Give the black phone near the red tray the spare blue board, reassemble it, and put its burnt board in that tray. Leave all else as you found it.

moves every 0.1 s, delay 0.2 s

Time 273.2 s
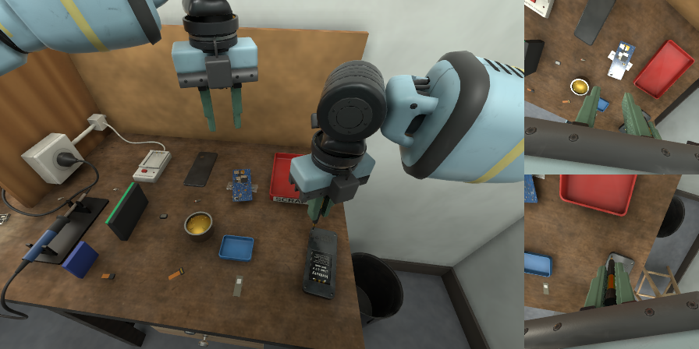C546 R527584311500600501586500552011e597535281 L485556337500600500598500522032e419517300 E508545

R500492500499493500500
R500492500500520500500
R500497500500542500500e501495499
R501500500500551500500
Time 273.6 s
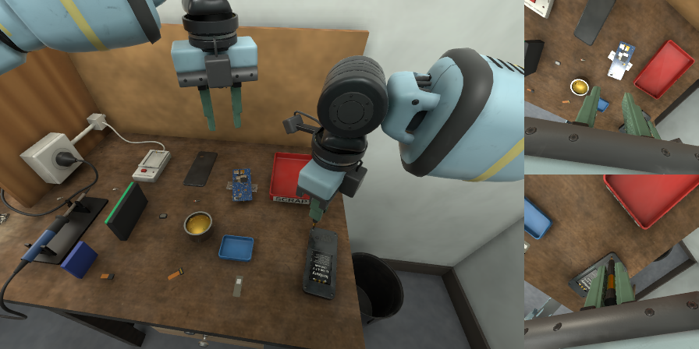C546 R527582311500600500566500575011e596534280 L485556337500600500598500522032e419517300 E508545

R500500500500552500500e501495499
R500500500500552500500
R500499500500553500500
R500500500499553500500e499496500
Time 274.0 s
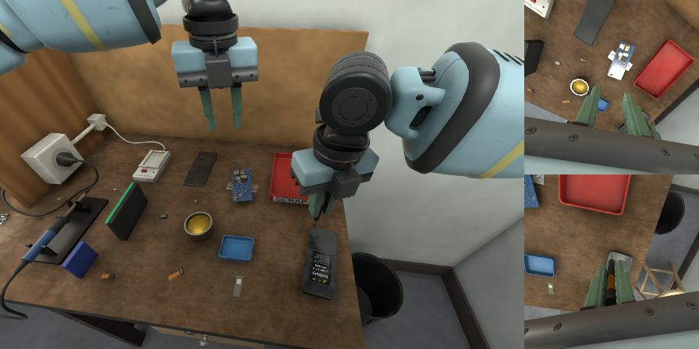C546 R527582311500600500600500509011e597533280 L485556337500600500598500522032e419517300 E508545

R500500500499553500500
R500500500500553499500e499495500
R500500500500552499500
R500500500500552500500e500493499
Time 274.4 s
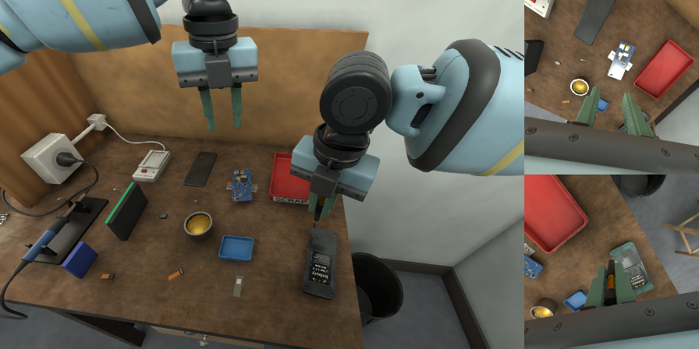C546 R527582311500600500575500434011e597531280 L485556337500600500598500522032e419517300 E508545

R500500500500553500500
R500500500499553500500
R500500500499553500500e500494499
R500500500500553500500
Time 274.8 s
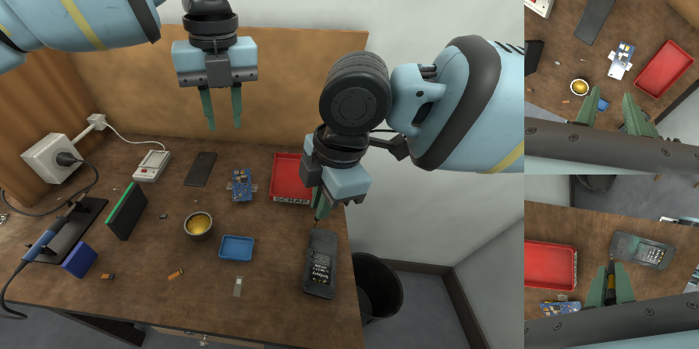C546 R527582311500600500504500400011e597529280 L485556337500600500598500522032e419517300 E508545

R500499500500552500500
R500500500500552500500e499496500
R500500500500553500500
R500500500500553500500e500493498
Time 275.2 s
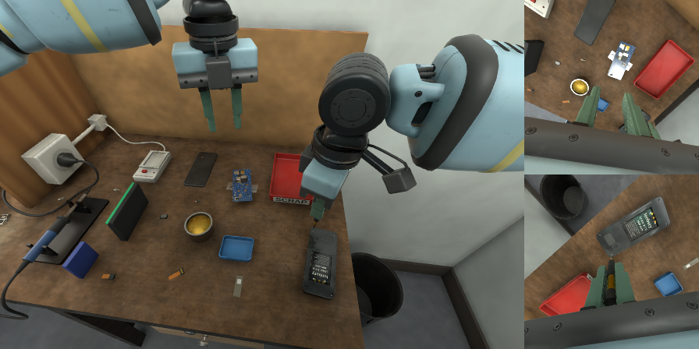C546 R527582311500600500431500427011e597527279 L485557337500600500598500522032e419518300 E508545

R501500500499553500500
R500500500499553500500
R500500500500552500500e498492499
R500500500500552500500
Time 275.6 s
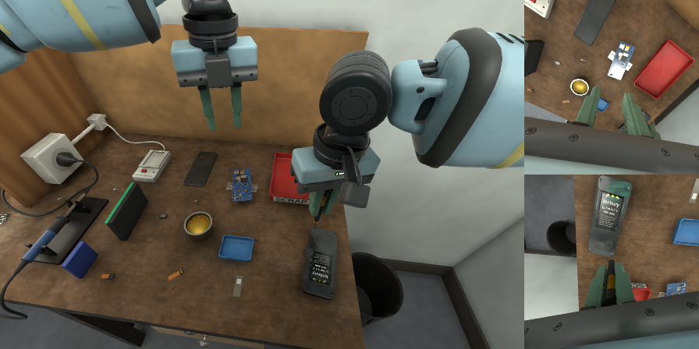C546 R527582311500600500400500500011e596525279 L485556337500600500598500522032e419517300 E508545

R500500500500553500500
R500500500500553500500e497491499
R500499500500553500500
R500499500500553500500
